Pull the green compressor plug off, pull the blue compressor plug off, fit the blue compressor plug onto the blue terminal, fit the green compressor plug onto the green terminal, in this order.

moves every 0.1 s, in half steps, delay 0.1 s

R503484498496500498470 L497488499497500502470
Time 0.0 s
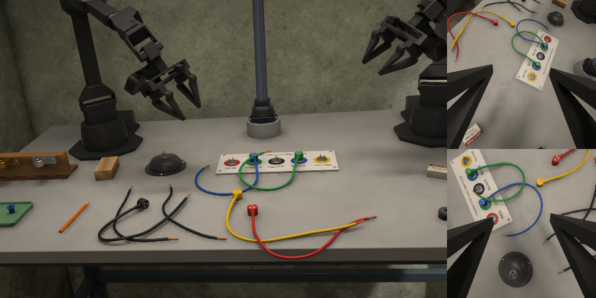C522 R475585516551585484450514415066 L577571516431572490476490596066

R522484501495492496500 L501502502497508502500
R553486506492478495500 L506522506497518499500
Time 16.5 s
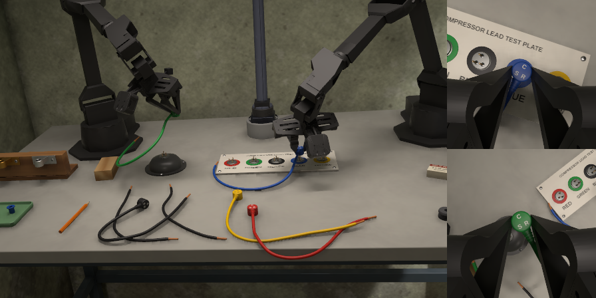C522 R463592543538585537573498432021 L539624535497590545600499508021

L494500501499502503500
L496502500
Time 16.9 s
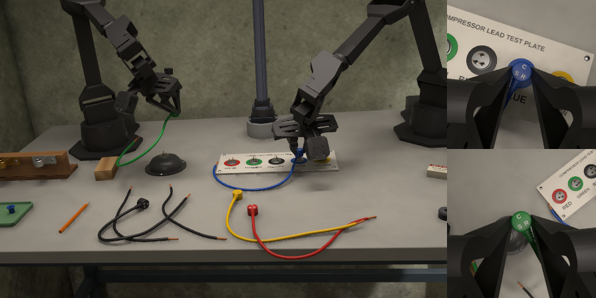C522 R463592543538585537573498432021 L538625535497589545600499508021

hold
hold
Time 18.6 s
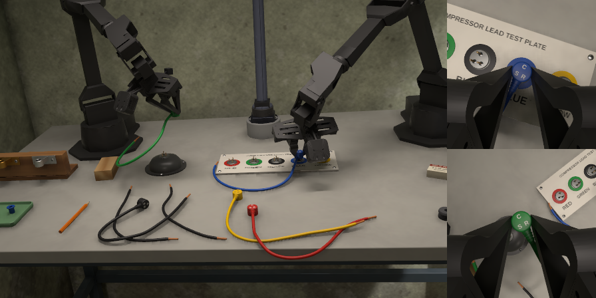C522 R463592543538585537573498432021 L538627535498590544600498508021

L511516498502504511500
L513516499504504519500
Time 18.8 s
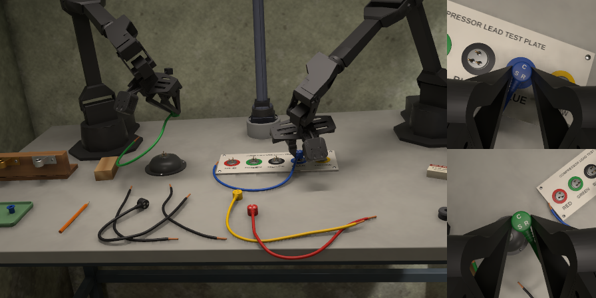C522 R463592543538585537573498432021 L538627535501590543600495508021

L513518499505502516500
L509522499499502498500
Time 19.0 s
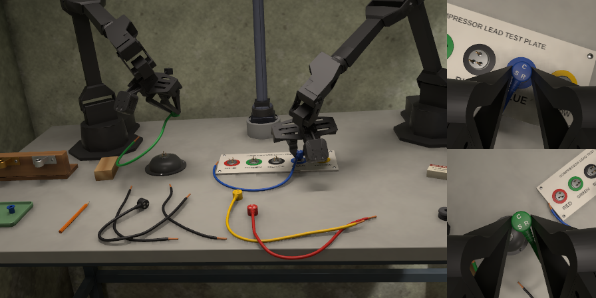C522 R463592543538585537573498432021 L539627535497589545600500507021

L506526499493500481500
L503528498491502473500
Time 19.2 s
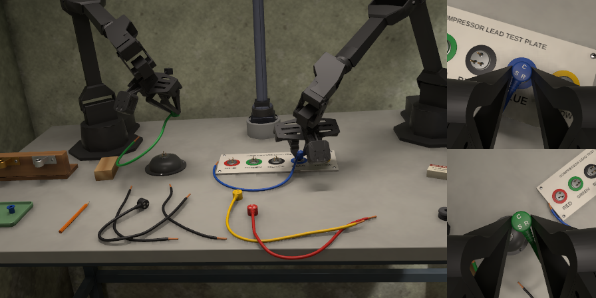C522 R463592543538585537573498432021 L539627535493589546600504507021

L505526497
L508522498496504493500
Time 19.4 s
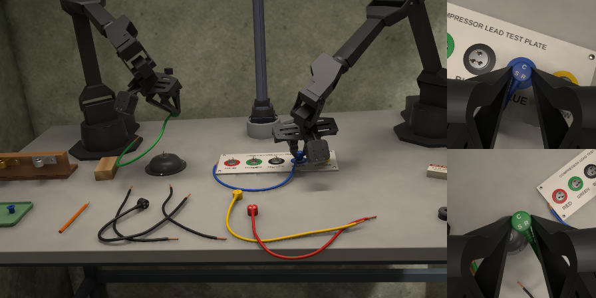C522 R463592543538585537573498432021 L539627535498590544600498508021

L512516497501502509500
L515516498502502511500
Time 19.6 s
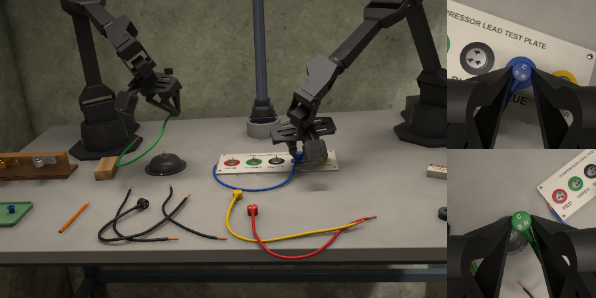C522 R463592543538585537573498432021 L538628535501590544600495508021

L515516498502502508500
L511522498500502496500
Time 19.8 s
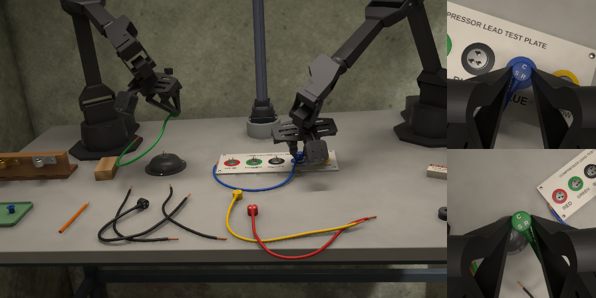C522 R463592543538585537573498432021 L539628535497590544600500507021

L508526498497502488500
L510522497495502489500
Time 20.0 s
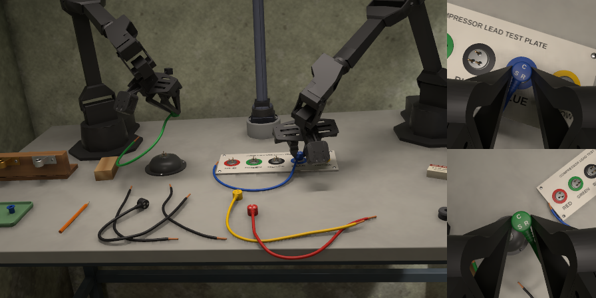C522 R463592543538585537573498432021 L539628535496589545600501507021

L511514495496502493500
L504498495496502500500
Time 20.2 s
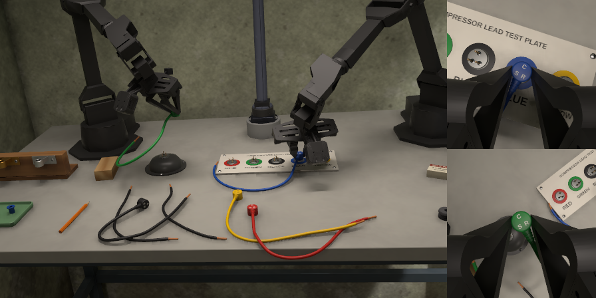C522 R463592543538585537573498432021 L539628535497589545600499508021

L494482494496500505500
L492474495497500507500
L491470496498500508500
L490468495
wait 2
L491470496498500508515
L491474496
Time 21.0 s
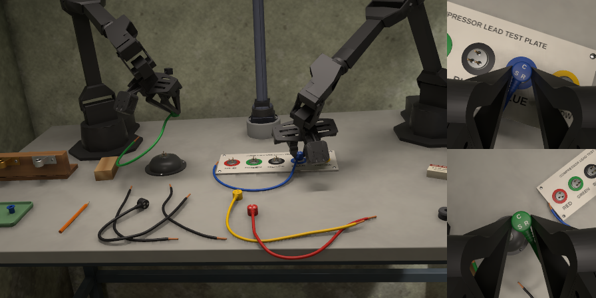C522 R463592543538585537573498432021 L539628535497589545600499508021

hold
L490474495497500507500
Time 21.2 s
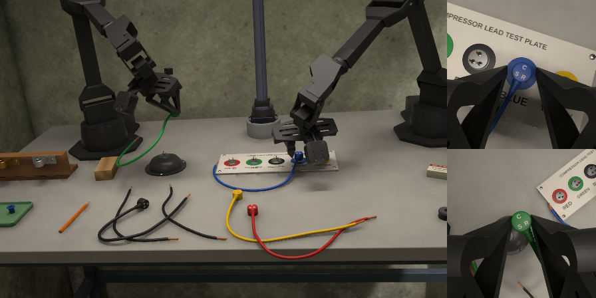C522 R463592543538585537573498432021 L538628535497589545600499508036

L488460491495500508500
R505486497 L487446487494498509500
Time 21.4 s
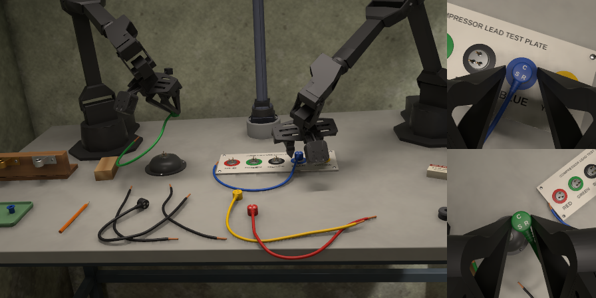C522 R463592543538585537573498432021 L538627535497589545600499508036

R527490495495498496500 L491428485
R559492493497496495500 L497418483491494512500
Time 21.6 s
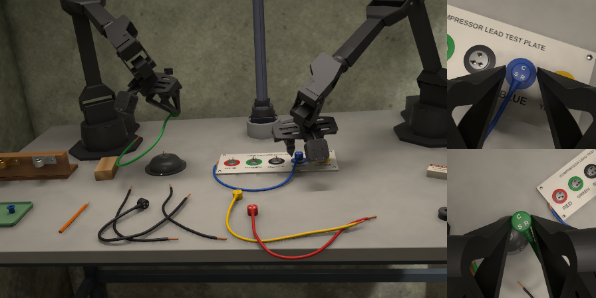C522 R463592544538585537573498432021 L539626535497589545600499508036

R593490491497488495500 L503410482485490518500
R616486491496480498500 L509406480481486526500
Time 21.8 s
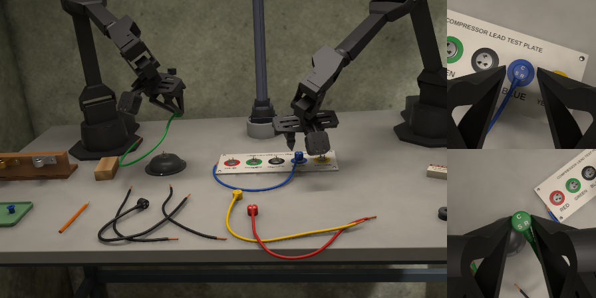C522 R467593543538585537574497432021 L539621535495590543600501508036

R629482489496476498500 L518408484475484529500
R635482491496474498500 L528412488475482532500
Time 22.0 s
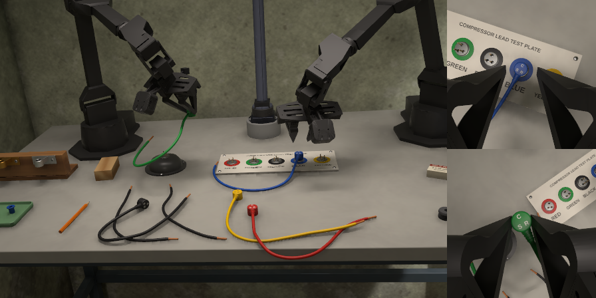C522 R476593542535585539577497436021 L540615533489592539599507511036

R635484491496472498500 L538418489475482532500
R635490491496472498500 L548426490475482532500
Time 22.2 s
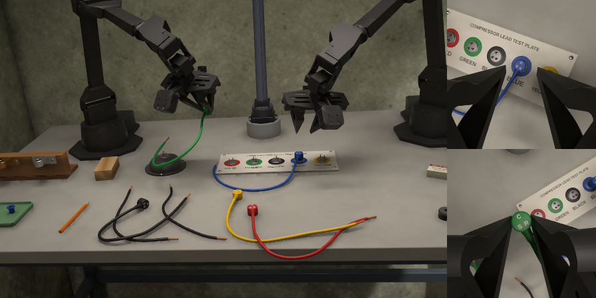C522 R486592542532585542581497442021 L542610533480593532598516515036

R627508489496472498500 L558436491475484532500
R617532488496472498500 L562448495475484532500
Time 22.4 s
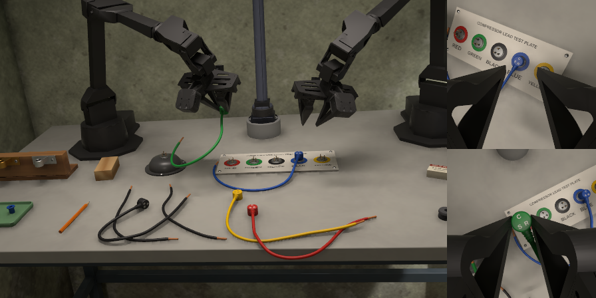C522 R496593541529585544586498449021 L546605532472593525595524518036

R589562486493476497500 L556460496477486528500
R563584485493480497500 L547472497481488523500
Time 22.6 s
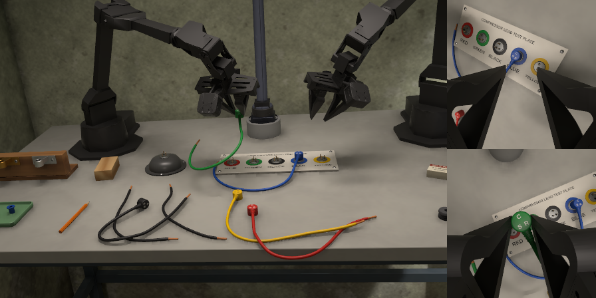C522 R505597540525585546589498455021 L551602532465592518593532520036

R536592490496488498500 L529480498
R517586494 L515484498493496511500
